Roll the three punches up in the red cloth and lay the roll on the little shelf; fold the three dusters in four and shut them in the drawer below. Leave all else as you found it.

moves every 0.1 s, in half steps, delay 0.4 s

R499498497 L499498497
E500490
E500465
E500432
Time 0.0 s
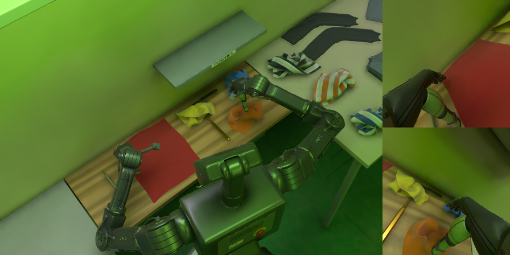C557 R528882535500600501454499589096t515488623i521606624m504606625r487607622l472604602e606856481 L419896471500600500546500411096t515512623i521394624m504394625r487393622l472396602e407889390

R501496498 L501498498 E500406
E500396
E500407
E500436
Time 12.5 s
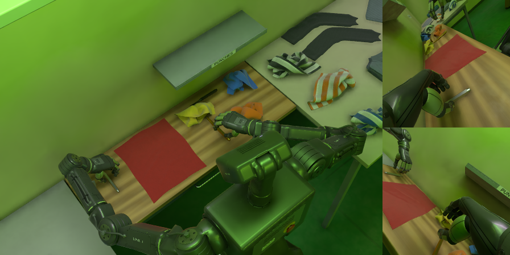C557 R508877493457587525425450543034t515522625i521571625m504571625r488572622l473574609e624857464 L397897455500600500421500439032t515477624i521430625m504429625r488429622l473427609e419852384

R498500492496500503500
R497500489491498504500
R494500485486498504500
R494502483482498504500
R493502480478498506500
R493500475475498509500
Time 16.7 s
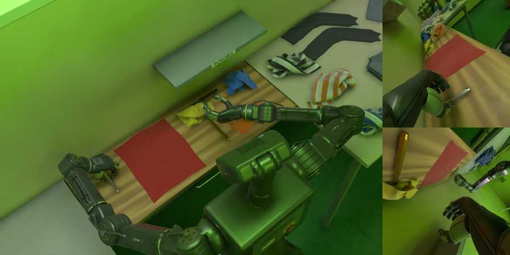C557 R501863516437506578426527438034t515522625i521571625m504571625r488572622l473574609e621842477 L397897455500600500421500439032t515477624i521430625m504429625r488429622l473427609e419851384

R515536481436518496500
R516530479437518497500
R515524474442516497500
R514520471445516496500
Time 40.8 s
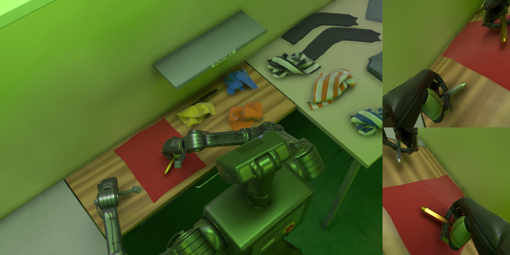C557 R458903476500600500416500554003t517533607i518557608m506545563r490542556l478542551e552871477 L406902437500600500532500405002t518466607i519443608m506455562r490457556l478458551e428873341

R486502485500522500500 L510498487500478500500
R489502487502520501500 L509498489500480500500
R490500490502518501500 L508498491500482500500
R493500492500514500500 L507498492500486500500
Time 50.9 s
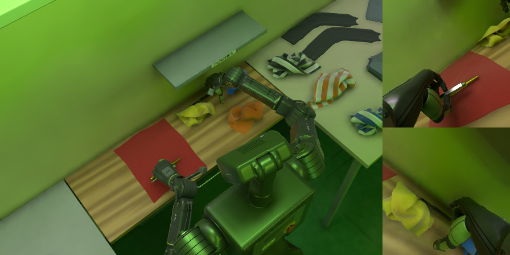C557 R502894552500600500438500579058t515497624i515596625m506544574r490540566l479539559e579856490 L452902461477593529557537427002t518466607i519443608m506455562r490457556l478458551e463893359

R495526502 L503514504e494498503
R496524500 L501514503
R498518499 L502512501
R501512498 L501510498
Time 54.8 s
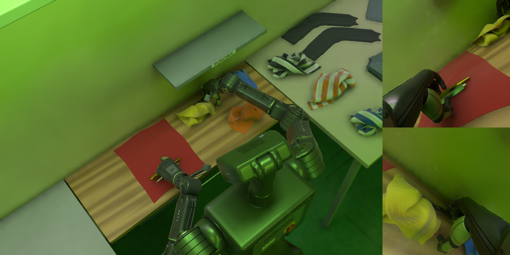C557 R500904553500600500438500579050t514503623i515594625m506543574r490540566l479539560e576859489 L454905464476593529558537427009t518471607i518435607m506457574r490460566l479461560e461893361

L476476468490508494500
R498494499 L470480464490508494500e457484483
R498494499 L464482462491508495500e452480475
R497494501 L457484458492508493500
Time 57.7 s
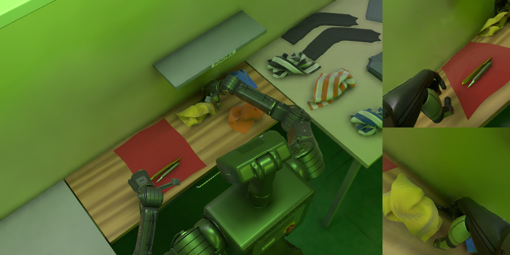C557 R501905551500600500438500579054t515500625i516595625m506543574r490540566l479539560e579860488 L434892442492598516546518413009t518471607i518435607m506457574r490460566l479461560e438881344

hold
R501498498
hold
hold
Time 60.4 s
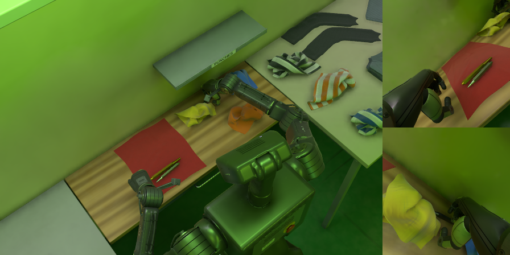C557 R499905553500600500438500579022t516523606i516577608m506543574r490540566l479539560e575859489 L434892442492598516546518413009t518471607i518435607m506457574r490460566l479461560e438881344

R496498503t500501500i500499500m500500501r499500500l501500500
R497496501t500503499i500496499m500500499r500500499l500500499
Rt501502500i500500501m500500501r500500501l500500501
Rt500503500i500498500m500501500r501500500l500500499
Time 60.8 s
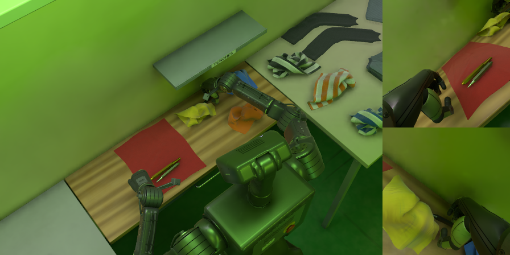C557 R498904555500600500438500579021t516521606i517570607m506543574r490540566l478539560e573859489 L434892442492598516546518413009t518471607i518435607m506457574r490460566l479461560e438881344

Rt500500501i500501501m500500501r500500501l500500501
Rt500500501
hold
R500502500500498500500
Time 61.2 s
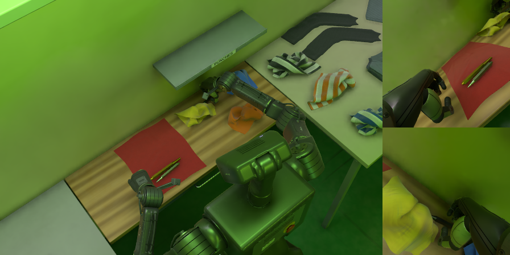C557 R498904555500600500438500579016t517525606i517568607m506543574r490540566l478539559e573859489 L434892442492598516546518413009t518471607i518435607m506457574r490460566l479461560e438881344

R500510500500496500500
R500516500500492500500
R502518501500490500500
R501516503500490500500
R499516502500490500500
R500512500
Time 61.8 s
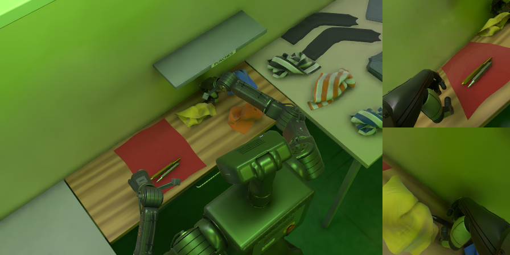C557 R497906556500600500437500577016t517525607i517568608m506543574r490540566l478539560e572859489 L434892442492598516546518413009t518471607i518435607m506457574r490460566l479461560e438881344

R501504498502498501500
hold
hold
Rt501505500i500496501
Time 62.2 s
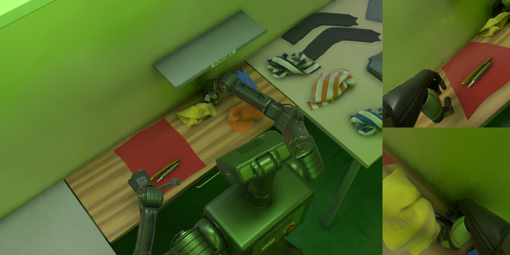C557 R497910557500600500431500573016t517525607i517568607m506543574r490540566l478539560e571859489 L434892442492598516546518413009t518471607i518435607m506457574r490460566l479461560e438881344

hold
Ri500495501
Rt500502500i501495501
Rt500502500i501495500
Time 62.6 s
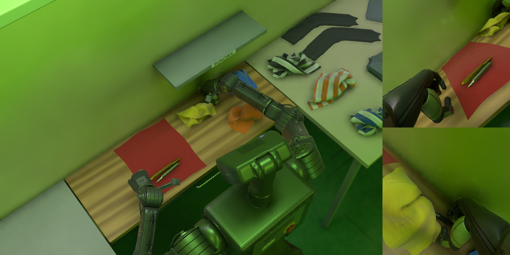C557 R497910557500600501431499572014t517526607i517567607m506543574r490540566l478539560e571860489 L434892442492598516546518413009t518471607i518435607m506457574r490460566l479461560e438881344

Rt500498500i501495500
Rt499497499i500495500
Rt500497500i500495501
Rt500502499i500499499l501500499
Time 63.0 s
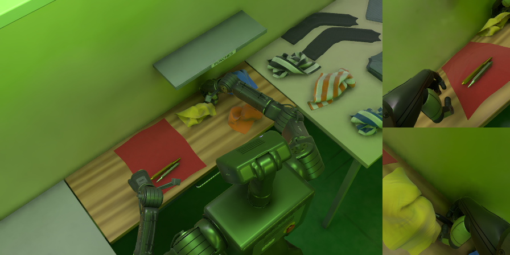C557 R497910557500600501431499572007t518530607i518561608m506543574r490540566l478539560e571860489 L434892442492598516546518413009t518471607i518435607m506457574r490460566l479461560e438881344

Rt501506499i501498498m500500498r500500498l501500498
Rt501509497i501496496m500500497r500500497l501500497
Ri501495497m500500497r500500497
Rt500507498i501493498m500500497r500500497l501500497
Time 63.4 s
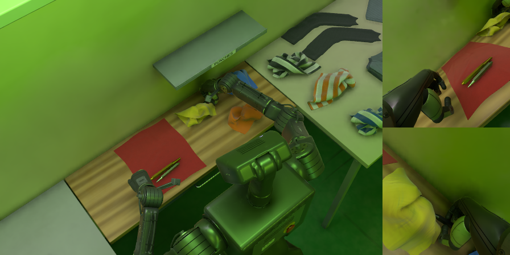C557 R497910557499600501431499572007t517528606i519557608m506543574r490540566l479539560e571860489 L434892442492598516546518413009t518471607i518435607m506457574r490460566l479461560e438881344

Rm500500497r500500497
Rt500505498m500500497r500500497l500500498
Rm500500497r500500497l500500498
hold
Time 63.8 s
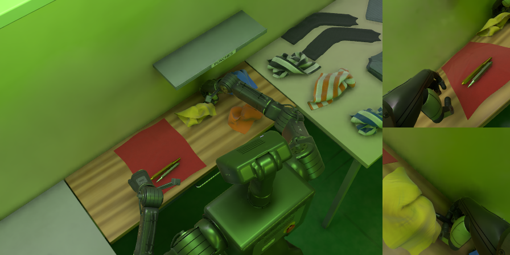C557 R497910557500600501431499572002t518533606i519557607m506543571r490540563l479539557e571860489 L434892442492598516546518413009t518471607i518435607m506457574r490460566l479461560e438881344

Rm500500497r500501497l500501498
hold
Rm500500497l500501498
Rm500501498r499501499
hold
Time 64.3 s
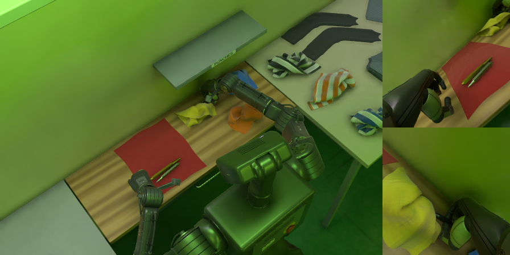C557 R497910557500600501431499572002t518533606i519557607m506543567r491540559l479539554e571860489 L434892441492598516546518413009t518471607i518435607m506457574r490460566l479461560e438881344

hold
Rt500505497m500501499r500501499l500501499
hold
hold
R503500499500506500500
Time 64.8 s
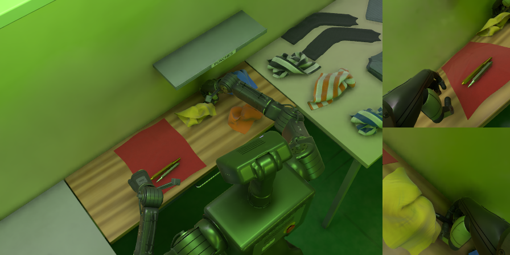C557 R497910557500600501431499572003t518533606i519557607m506545563r490542556l478541551e571860489 L434892442492598516546518413009t518471607i518435607m506457574r490460566l479461560e438881345

R503498502500512500500
R505496503500518500500
R506492501500522500500
R506492501500524500500e499496502
R507492499501524498500
R506490501501524498500i501492495r500501500
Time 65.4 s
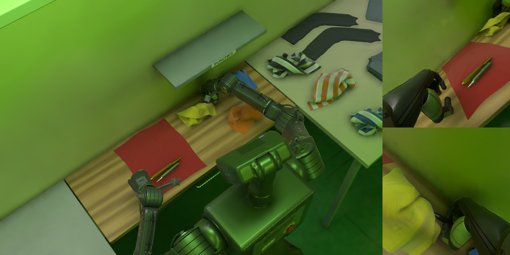C557 R498910557500600500437499577003t518534606i519557608m506545563r490542556l478542551e571860488 L434892442492598516546518413009t518471607i518435607m506457574r490460566l479461560e438882345

R504492500500522500500
R503490499500522500500
R502490497500522500500
R502488497500514500500
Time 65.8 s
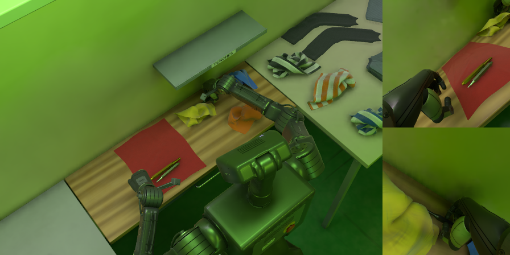C557 R499909558500600500452500587002t518534606i518557608m506545563r490542556l478542551e571860488 L434892442492598516546518413009t518471607i518435607m506457574r490460566l479461560e438881344

R502488497
R504484497
R502482497
R502480497
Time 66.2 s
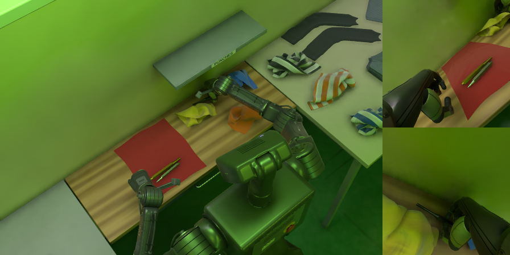C557 R500907557500600500464500593002t518534606i518557608m506545563r490543556l478541551e570860488 L434892442492598516546518413009t518471607i518435607m506457574r490460566l479461560e438881344

R500478496
R500476496
R500476496
R498476495
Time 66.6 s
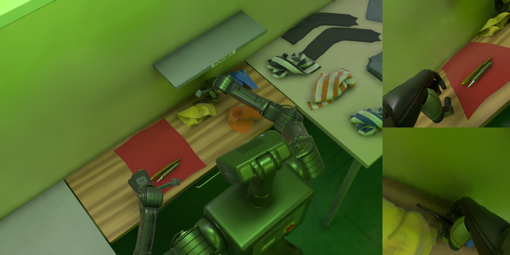C557 R500904557500600500465500593002t518534606i518557608m506545563r490543556l478541551e571860488 L434892442492598516546518413009t518471607i518435607m506457574r490460566l479461560e438881344

R498478495
R500482496
R500486496
hold
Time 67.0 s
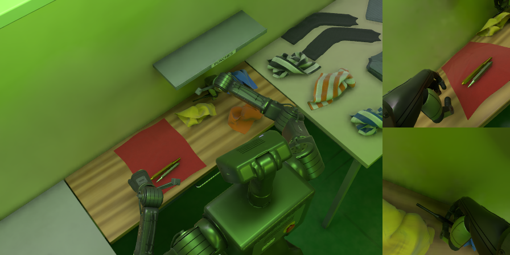C557 R500900556500600500464500593002t518534606i518557608m506545563r490543556l478541551e571859489 L434892442492598516546518413009t518471607i518435607m506457574r490460566l479461560e438881344

R501494498
hold
hold
R511496485500496500500 L499498497498502499500t499506500i499494500
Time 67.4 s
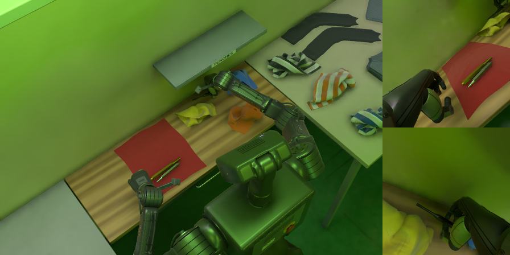C557 R500898556500600500464500593002t518534606i518557608m506545563r490543556l478541551e572858489 L434892442492598516546518413009t518471607i518435607m506457574r490460566l479461560e438881344

R521492471500492500500 L498498495498504499500t498515504i497483506
R528490458500490500500 L497496494497506501500t498517512i497475516
R529490452500488500500 L498496492497508501500t499524516i499470515
R529490452500486500500 L497498494498508499500t499528511i500479508
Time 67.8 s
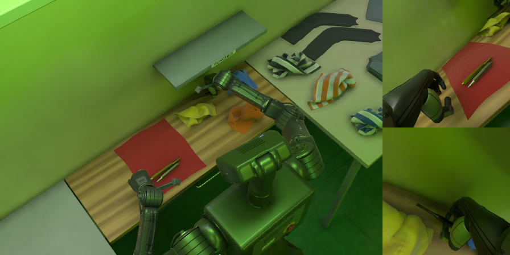C557 R500897555500600500463500593002t518534606i518557608m506545563r490543556l478541551e573858489 L434892442492599515546517413012t517472607i518434607m506457574r490460566l479461560e438881344

R526492455500486500500 L497498494498510499500t502522504
R519494458498488499500 L495498493498510499500t500511499i500495499
R513496461498490499500 L495496493498508499500
R502496460500492500500 L496498491498508499500
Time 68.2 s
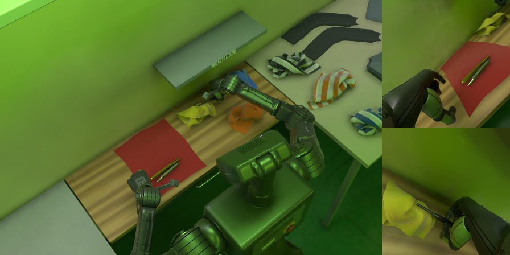C557 R506896546500600501455500589002t518534606i518557608m506545563r490543556l478541551e584859487 L434892440493599514541515410058t515501623i515399624m506457574r490460566l479461560e436879343

R496496459500494500500e514498499 L498498492498508499500t499501500
R486498455500494500500 L498498492497508501500
R481498452500494500500 L497498494497508501500
R474498449499494502500 L497498494498510499500
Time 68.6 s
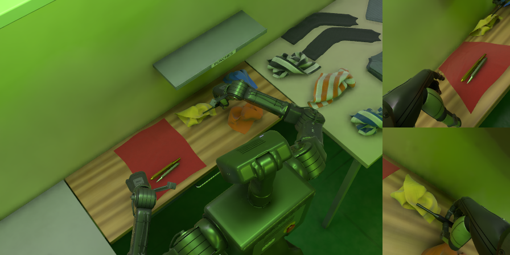C557 R509896537500600500449500586002t518534606i518557608m506545563r490543556l478541551e591859485 L433892439494599513535514407071t516512623i515394624m506457574r490460566l479461560e434877341

R470498447497494501500 L497498494498510499500
R466498446498494499500 L495496493498508499500
R464498445500494500500 L495496493498508499500
R461498446500494500500 L498498492497508501500
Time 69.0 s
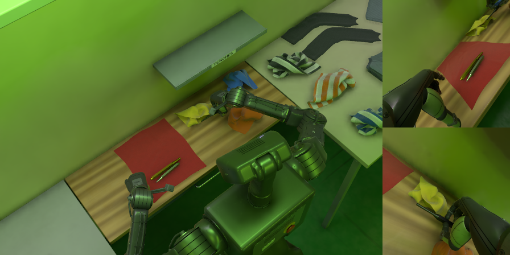C557 R505896528500600500445500583002t518534606i518557608m506545563r490543556l478541551e591861485 L432892438495599511529512405072t515513623i515394623m506457574r490460566l479461560e432875340

R461500446500494500500 L498498492497508501500
R464498450500496500500 L498496492498510499500
R465498453500496500500 L497496494498510499500
R465498455500496500500 L498498495498508499500
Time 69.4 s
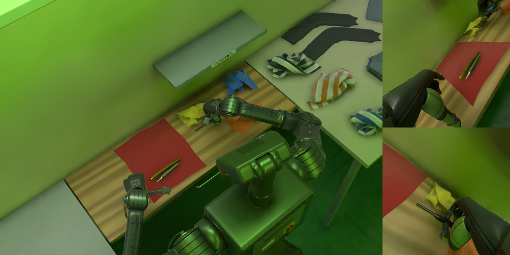C557 R497896516500600500441500581002t518534606i518557608m506545563r490543556l478541551e586864484 L431892437496599509523510403072t515512623i515394623m506457574r490460566l479461560e430873338

R467498456 L498498495498508499500
R469500457500498500500 L498498492498508499500
R468500459 L498498492497510501500
R468500459 L499498493497510501500
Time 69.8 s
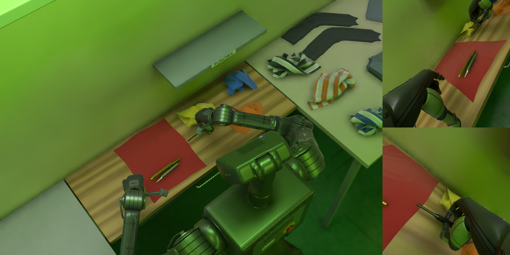C557 R489897506500600500439500579002t518534606i518557608m506545563r490543556l478541551e579868482 L430891435497600508516508402072t515512623i515394623m506457574r490460566l479461560e428871337

R468500459 L498496495498508499500
R469502457500498500500t500504498i502491494e465506492 L498496495498508499500
R467502456 L498496495498508499500
R467500461 L497498494497508501500
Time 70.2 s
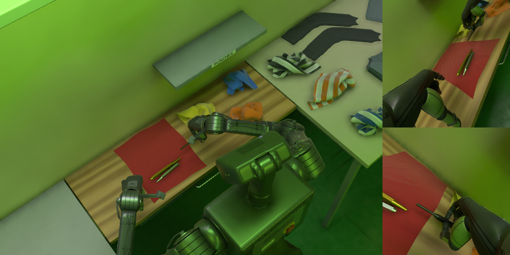C557 R482897497500600500438500579002t518534606i518557608m506545563r490543556l478541551e571871480 L430891434498600506509506401072t515512623i515394623m506457574r490460566l479461560e426869336

R465500460 L497498494497508501500
R465502460 L499496493498510499500
R465502460502498501500 L498496495498510499500
R465502460 L498498495497508501500
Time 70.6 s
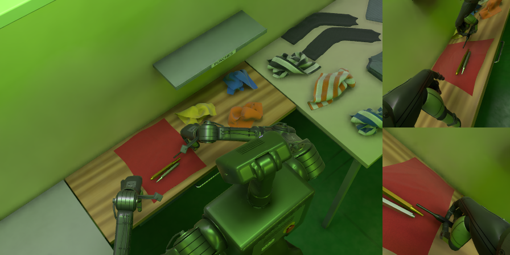C557 R475898489500600500437500578002t518534606i518557608m506545563r490543556l478541551e563873478 L429891433499600505504505400072t515512623i515394623m506457574r490460566l479461560e425867335

R465502460 L498498495497508501500
R464502462 L499496493498508499500
R463502463499498502500 L498496495498508499500
R466502467e464498487 L500498496497508501500
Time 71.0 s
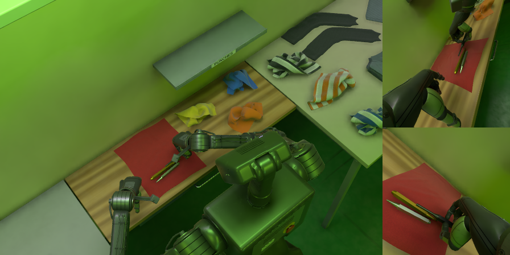C557 R467899480500600501437500577002t518534606i519557608m506545563r490543556l478541551e555874474 L428891432499600503497503400072t515512623i515394623m506457574r490460566l479461560e424865334

R470502472e467496489 L500498496497508501500
R478500478 L502496497498506499500
R485500482 L502496497498504499500
hold
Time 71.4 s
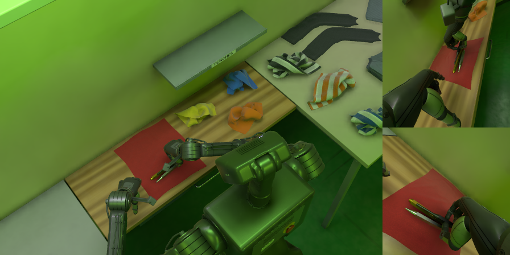C557 R458900472500600500436500577002t518534606i519557608m506545563r490543556l478541551e546875470 L427891430499600501491501400072t515512623i515394623m506457574r490460566l479461560e423864334

R499496497
hold
hold
hold
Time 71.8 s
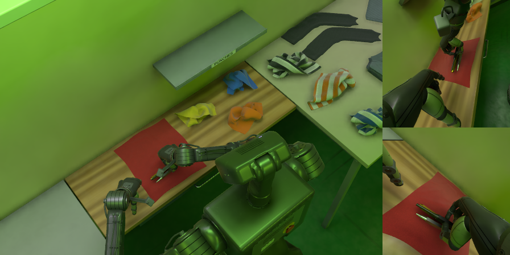C557 R454901469500600500436500577002t518534606i519557608m506545563r490543556l478541551e542875468 L427891430500600500487500401072t515512623i515394623m506457574r490460566l479461560e422863334

hold
R504498500 L504498500
R503498502
R503498502 L503498502
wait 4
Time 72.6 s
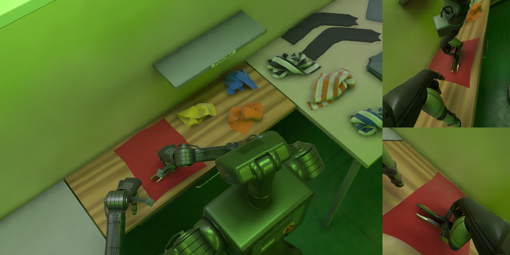C557 R454901469500600500436500577002t518534606i519557608m506545563r490543556l478541551e542875468 L427891430500600500488500401072t515512623i515394623m506457574r490460566l479461560e422863334

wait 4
R503502499
R501508498500502500500
R500512500500504500500
R498512499
R499512497500502500500
R501512498500504500500
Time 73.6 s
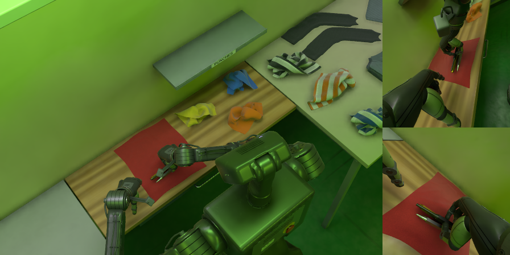C557 R455902469500600500436500577002t518534606i519557608m506545563r490543556l478541551e542875468 L427891430500600500488500401072t515512623i515394623m506457574r490460566l479461560e422863335

R501506498
hold
hold
hold
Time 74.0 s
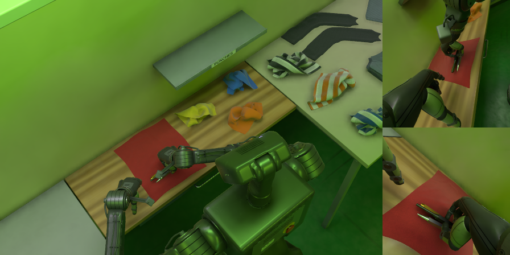C557 R454905469500600500438500579002t518534606i519557608m506545563r490543556l478541551e542876466 L427891430500600500488500401072t515512623i515394623m506457574r490460566l479461560e422863335

Rt499502499i501495497
Rt500501500i500499500
Rt500498500i500502500
Rt500496500i499504500
Rt500492499i499509499m500499502r500499501l500499501
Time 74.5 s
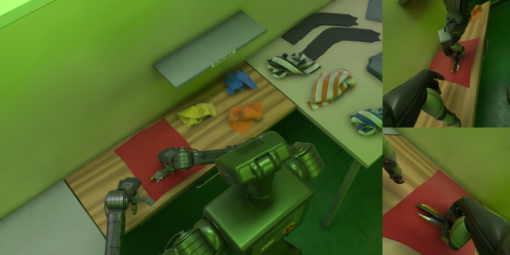C557 R454906469500600500439500579002t518534606i518557608m506545563r490543556l478541551e542876466 L427891430500600500488500401072t515512623i515394623m506457574r490460566l479461560e422863335

Rt500494500i499509500m500499505r500500503
Rm500500506r500499504l500499504
Ri500502500m500500506r500498507
Rm500500506l501499506
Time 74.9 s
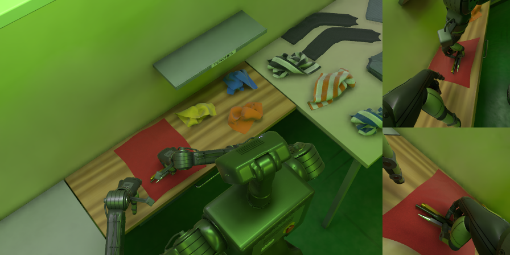C557 R454905469500600500439500579009t518529606i518562608m506545563r490543556l478541551e542876466 L427891430500600500488500401072t515512623i515394623m506457574r490460566l479461560e422863335

Rt500501500m500499505r500499505
Rr500500502l501499504
Rr500500502l500500502
hold
